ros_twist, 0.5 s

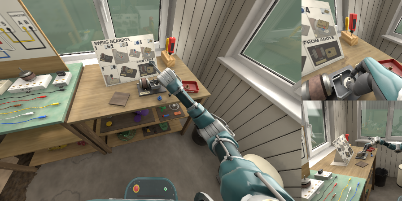R 680 -41 817, 33 41 -85, 81 -58 3, 1, tips 15 35 124, 16 57 126, 7 45 63, -10 42 56, -22 42 51. Base. Camera 131 -1 1272, 65 1 -76, 1 -100 0

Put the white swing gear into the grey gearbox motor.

twist: {linear: {x: 0.000, y: 0.000, z: -0.003}, angular: {x: 0.00, y: 0.00, z: 0.00}}
gripper: {position: 0.000}
thumb: {thumb_x: 0.000, thumb_y: 0.000, thumb_z: 0.000}
index: {index_x: 0.000, index_y: -0.003, index_z: -0.002}
middle: {middle_x: 0.000, middle_y: 0.000, middle_z: 0.000}
ring: {ring_x: 0.000, ring_y: 0.000, ring_z: 0.000}
little: {little_x: -0.001, little_y: 0.001, little_z: -0.003}
cmd_vel: {linear: {x: 0.000, y: 0.000}, angular: {z: 0.000}}
